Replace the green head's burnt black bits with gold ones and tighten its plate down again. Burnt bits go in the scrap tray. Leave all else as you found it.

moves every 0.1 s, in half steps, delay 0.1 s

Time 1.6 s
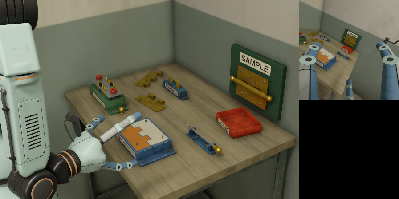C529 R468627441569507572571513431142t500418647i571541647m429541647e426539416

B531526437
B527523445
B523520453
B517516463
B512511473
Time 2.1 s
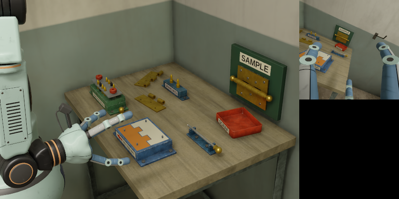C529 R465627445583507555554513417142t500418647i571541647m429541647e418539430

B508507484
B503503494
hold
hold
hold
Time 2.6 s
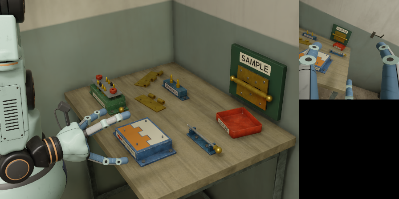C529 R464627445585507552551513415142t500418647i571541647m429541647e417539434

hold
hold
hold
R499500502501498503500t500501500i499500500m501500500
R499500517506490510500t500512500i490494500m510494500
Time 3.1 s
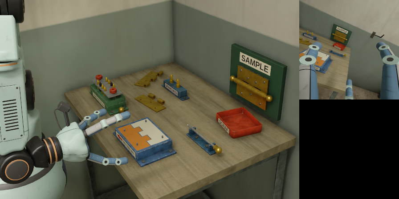C529 R464627445585507552551513415142t500418647i571541647m429541647e417539434

R499498535514480522500
R499498557522468537500t500510499i491495499m509495499
R499498575528458549500t500507499i491495499m509495499
R499500586527454559500t500506500i490494500m510495500
R499500590524454567500t500505500i490494500m510494500
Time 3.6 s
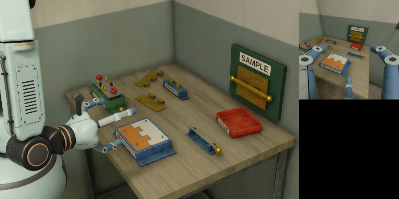C529 R463627460563520575562546436115t500434646i556532646m444532646e420535444

R497500594515454570500t500506500i489494500m511494500
R497500594506456571500t500507500i490494500m510494500
R498500597495460575500t500508500i490494500m510494500
R498502597484464575500t500509500i490494500m510494500
R497504598474468572500t500509500i490494500m510494500
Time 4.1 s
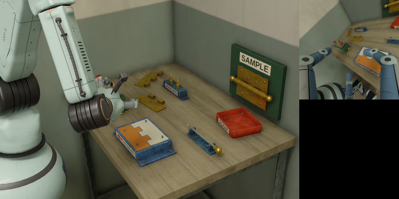C529 R460628487506542591535584459084t500444647i541523647m459524647e426531465

R498504601464470567500t500509500i490494500m510494500
R497504603451474561500t500511500i490494500m510494500
R496506607441478554500t500512500i490494500m510494500
R494508610432484541500t500512500i495498500m504497500
R494510610425488526500t500512500i496498500m504498500
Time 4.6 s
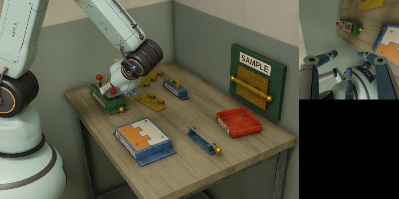C529 R457631514454566560502568427050t500461647i526515647m474515647e426529485

R492512609424496510500t500503500
R490514608426504493500t500507497i487492495m513493495
R486516608432512476500t500505500i499499500m501499500
R486520604444518460500t500509498i491495496m509495496
R486522600462524449500t500501501i505503502m495503502
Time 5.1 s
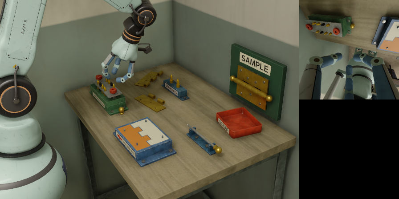C529 R455635542459591506499506400032t500473646i519511645m481511645e421529500

R486522589480528444500t500499501
R489520565496526452500
R490514544505520467500i503502501
R494508522506512483500
hold
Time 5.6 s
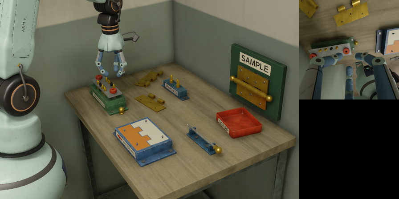C529 R453640561499600499478499402037t500473646i523513646m477513646e413527505

hold
hold
hold
R500506500500486500500
R497512501500472500500
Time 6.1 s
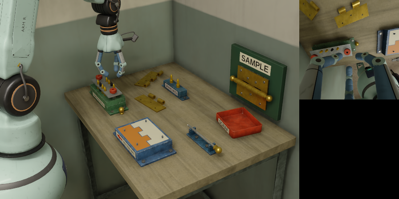C529 R453641561500600500479500402038t500473646i523513647m477513646e413527504

R494518504500456500500
R492524503500442500500
R492532503500436500500
R492536503500440500500
R495536502500460500500
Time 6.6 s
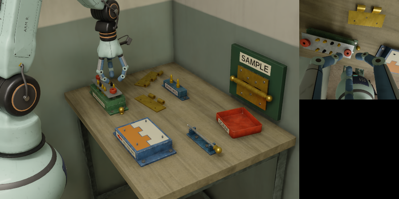C529 R451647562500600500528500404038t500473646i523513647m477513646e414528507

R497532501502480501500
R500518500502492501500
hold
hold
hold
hold
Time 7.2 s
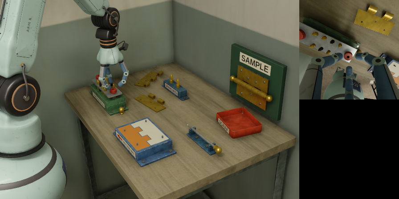C529 R451653562500600500542500409038t500473646i523513647m477513646e417530511

R497502501
R497506501
R497510501
R499512502
R499512502
R499510502
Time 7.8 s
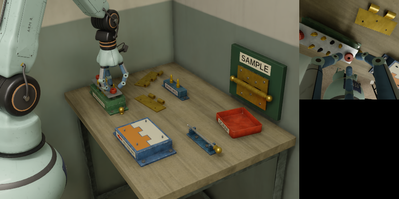C529 R450655562500600500541500409038t500473646i523513647m477513646e417530512

R500510500
R500510500
R498510499
R498512499
R500512500
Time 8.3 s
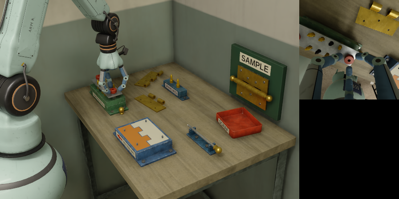C529 R450658562500600500541500409038t500473646i523513647m477513646e418531513

R502510501
R500510500
R500510500
R500500500
hold
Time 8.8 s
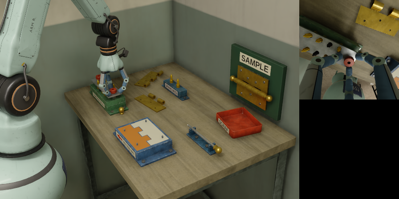C529 R450660562500600500542500409037t500473646i523513646m477513646e419532515

R500500500
hold
Ri501500501
hold
Rt500505500i496498500m504498500
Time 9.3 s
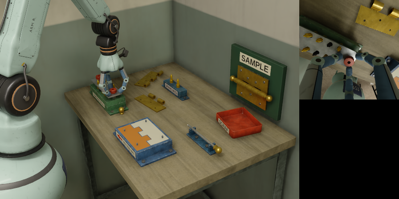C529 R450659562500600500541500409038t500473646i523513647m477513646e419532515

hold
Rt500505500i495497500m504498500
Rt500505500i496498500m504497500
Rt500505500i496498500m504497500
Rt500505500i496498500m504497500
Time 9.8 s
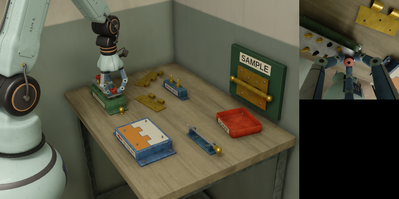C529 R450659562500600500541500409026t500480647i518510647m482511647e419532515

Rt500502499i498498499m503499499
Rt500512494i485491491m516491491
Rt500522487i473484481m527484481
Rt500527484i468482476m532482476
Ri469482477
Rt500525485m530482477
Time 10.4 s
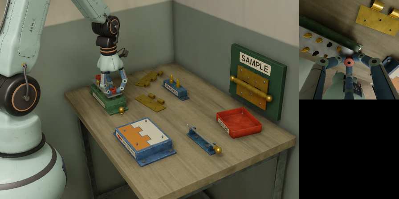C529 R450660562500600500541500409020t500482646i515509646m484509646e419532515

hold
hold
R500498500500484500500
R500496500500468500500
R500498500500460500500
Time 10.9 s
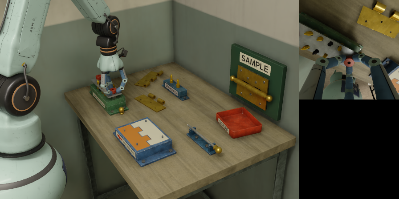C529 R450660562500600500549500413020t500482646i515509645m484509646e419532515

R500498500500456500500
R500496500500450500500
R500498500500446500500
R500498500502446501500
R500498500502446501500
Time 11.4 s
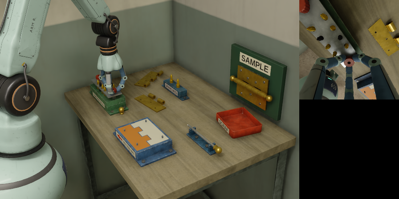C529 R450660563500600500583500444020t500482646i515509645m484509646e419532515

R500498500501446498500
R500498500501450498500
R500498500500470500500
R500498500500490500500
hold
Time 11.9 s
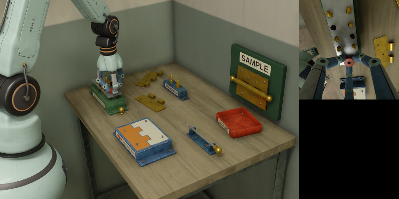C529 R450660562500600500598500480020t500482646i515509645m484509646e419532515

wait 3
R500496500
hold
hold
R500496500500506500500t500513494i483490491m517490491
R500496500500518500500t500499500i499500500m501500500
R501496498500552500500t500498500i501501500m498501500
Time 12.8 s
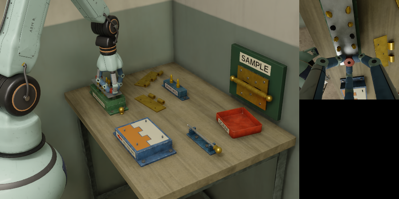C529 R450659562500600500597500477021t500482646i516509646m484510646e419532515

R501496498500588500500t500496500i503502500m497501500
R499496497499606502500t500494499i505503499m495503499
R499496497499606502500t500494500i506504500m495503500
R499498497498606499500i504503500
R499498497498606499500
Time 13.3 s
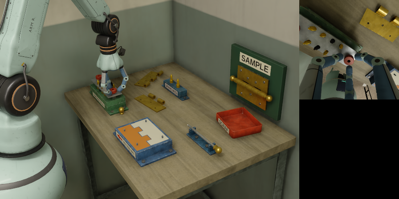C529 R450658562500600500546500411035t500474646i522513646m478513646e419532514

R498498499500606500500
R498498499500600500500
R498498499498560499500
R498500499498522499500
R500500500500504500500
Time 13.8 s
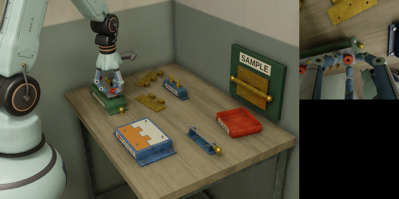C529 R450658562500600500470500405037t500473646i523514646m477514646e418531513

hold
hold
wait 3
R500502500
hold
hold
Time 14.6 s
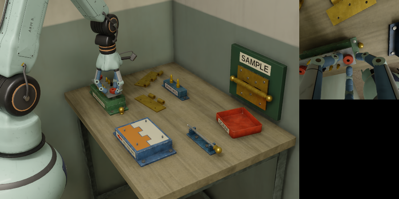C529 R450658562500600500470500405037t500473646i523514646m477514646e418531513

hold
R501502503t500504500i497498500m503498500
R500504504
R501504503t500504500i497498500m503498500
R502502501500496500500t500504500i497498500m503498500
R500500500500476500500t500504500i497498500m503498500
R500498500500452500500t500504500i497498500m503498500
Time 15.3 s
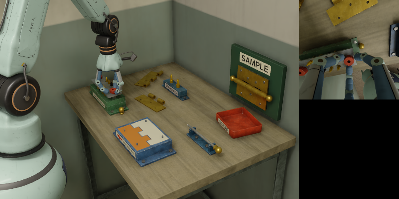C529 R450659562500600500471500404029t500478646i520512646m481511646e419532514

R500500500500426500500t500499500i497498500m503498500
R500500500502406501500i496498500m504498500
R498500499502398501500t500502499i499499499m502499499
R500500500500394500500t500507498i494496497m506497497
R500500500500394500500t500511496i489493494m511494494
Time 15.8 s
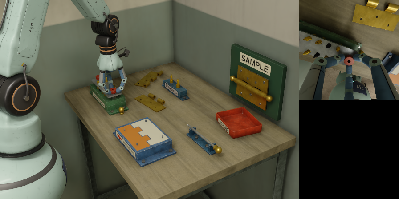C529 R450659562500600500541500409024t500479646i517511647m483509647e419532514

R500500500502394501500t500511496i486492493m513493493
R500500500502396501500i487491493
R500498500500394500500
R500498500500394500500
R500500500500396500500
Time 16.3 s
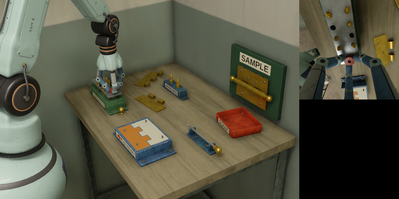C529 R450659562500600500599500486021t500482646i516511646m484509646e419532514

R500500500502396501500
R499498502502396501500
R498498499500394500500
R498500499500394500500
R497500501500396500500
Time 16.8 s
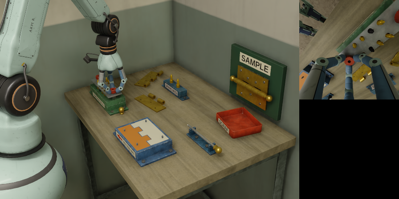C529 R450659562500600500565500576021t500482646i516511646m484509646e419532514

R498498499500394500500
R498498499502394501500m513495494
R498500499502394501500
R498500499500394500500
R498498499500394500500
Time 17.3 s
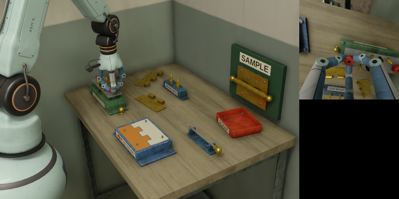C529 R450659562500600500472500596021t500482646i516511646m484509646e419532514

R498498499500396500500
R498500499500396500500
R498498499500394500500
R498496499502396501500
R498496499502394501500
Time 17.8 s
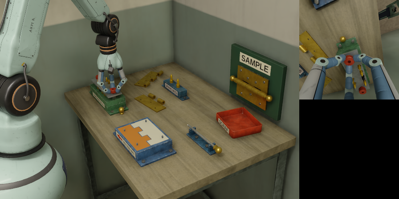C529 R450659562500600500404500528021t500482646i516511646m484509646e419532514

R499496497500394500500
R499494497500394500500
R499494497500402500500
R499494497500440500500t500510495i488493494m514495494
R498494499500480500500
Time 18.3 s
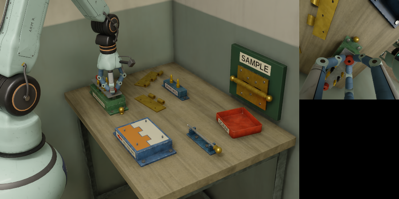C529 R450658562500600500423500436021t500481646i516510646m484509646e419532514

hold
R501496498
R500500500500500500500
hold
hold
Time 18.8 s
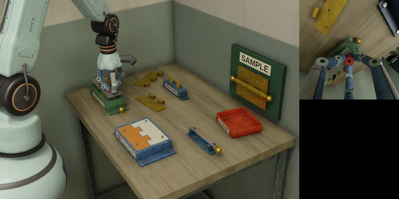C529 R450658563500600500430500429021t500481646i516511646m485509646e419532514

hold
R500500500
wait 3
Rm512495494
R499496497500504500500t500504498i494496497m506497497
R499494497500510500500t500499500i501500500m499500500
R501496498500526500500t500498500i502502500m498501500
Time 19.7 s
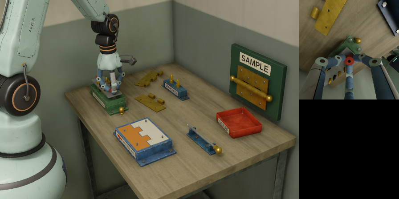C529 R450658562500600500428500430022t500481646i517510646m484509646e419532514

R501498498500544500500t500497500i503503500m497502500
R500500500500570500500i502502500
R500500500500592500500
R500502500500602500500i501500500m498501500
R500502500498604499500
